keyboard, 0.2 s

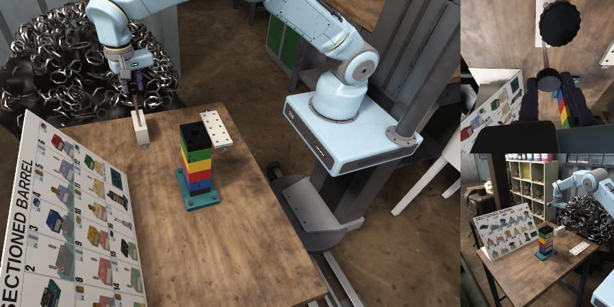R -243 467 679, 3 100 -6, 83 1 56, 29. Base. Camera 667, 5 72 70, 100 -7 0

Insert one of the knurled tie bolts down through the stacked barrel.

> x8
